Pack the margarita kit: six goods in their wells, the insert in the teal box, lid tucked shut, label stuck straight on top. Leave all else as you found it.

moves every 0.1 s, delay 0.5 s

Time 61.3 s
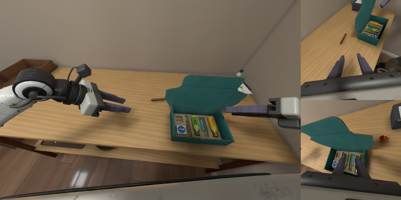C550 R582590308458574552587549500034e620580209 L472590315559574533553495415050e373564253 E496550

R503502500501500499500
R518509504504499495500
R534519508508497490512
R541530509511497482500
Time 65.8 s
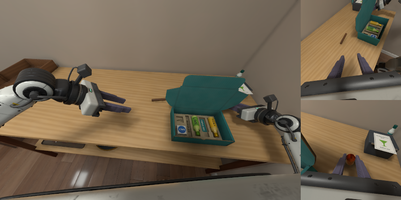C550 R613621343486557581599500517035e607595216 L472590315559574533553495415050e373564253 E496550

R477473449494480501500
R463474458493485500500
R453476468494489500500
R446482479495493501500
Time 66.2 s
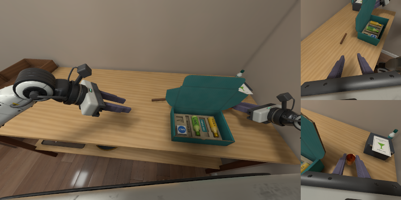C550 R614614335478560577596499529035e613589211 L472590315559574533553495415050e373564252 E496550

R441488488497495501500
R438496496499497501500
R438502503500498502500
R440509509502498503500
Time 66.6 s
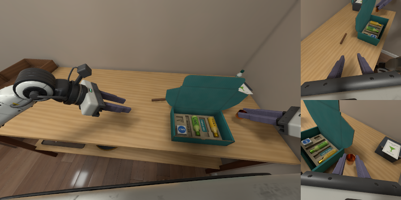C550 R605602313458566562584502555035e616581202 L472590315559574533553495415050e373564253 E496550

R442515513504499504500
R444519515506499504500e491518516
R447522517507499503500e485525518
R455523517508499502500e480527513
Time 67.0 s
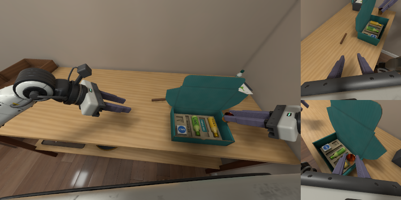C550 R579597307453569555579505561035e616580201 L472590315559574533553495415050e373564253 E496550

R465522514508499500500
R480513508
R494504503
R500501501
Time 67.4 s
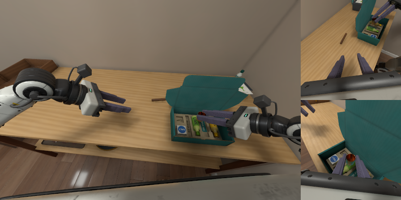C550 R553603312449564557578505563035e616584208 L472590315559574533553495415050e373564253 E496550

hold
R500501501
R498508501
R497515502501500501500
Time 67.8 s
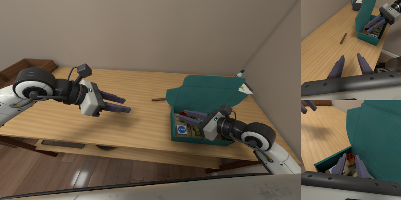C550 R538611317448558563577500564035e608594212 L472590315559574533553495415050e373564253 E496550

R498517501
R500516500500500500510
R500510500500501500505
R500503500
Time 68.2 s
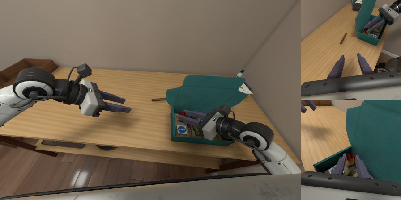C550 R538612318448558563577500564035e608594212 L472590315559574533553495415050e373564253 E496550

hold
hold
hold
hold
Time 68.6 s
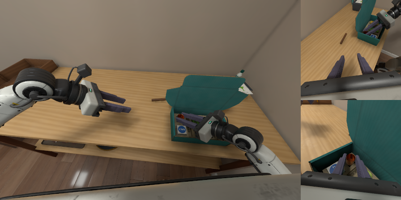C550 R537619318447557563577500564035e605595210 L472590315559574533553495415050e373564253 E496550

hold
R501488500499500500500
R504477498497500501500
R516478492492501503500
R530483486486502506500
R541484480483503508500
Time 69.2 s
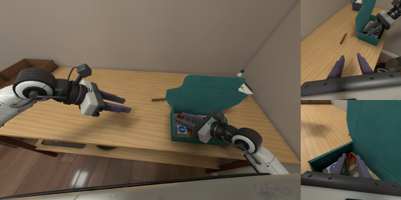C550 R537619318448557564577500564040e605595209 L472590315559574533553495415050e373564253 E496550

R547483476482503508500
R545478472480504508500
R542474470478506508500
R541473467476509508500
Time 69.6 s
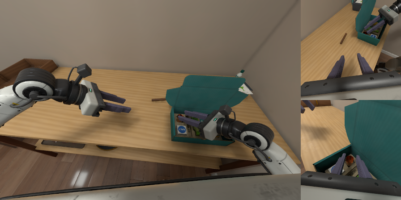C550 R541612316447560560578505563040e609592211 L472590315559574533553495415050e373564253 E496550

R540474466474511509500
R535478469476511508500
R529483474480508506500
R517490485488504503500
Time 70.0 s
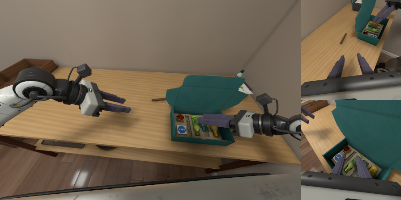C550 R560604306442568545578531553040e618580206 L472590315559574533553495415050e373564253 E496550

hold
hold
R501501500
B500500501
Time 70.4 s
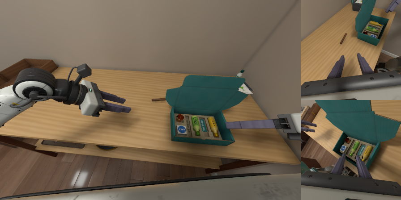C550 R577592292438573529579556525040e621574204 L472590315559574533553495415050e373564253 E496550

B500500510
B500500525
R499500501 L499500500 B500500535
B500500532
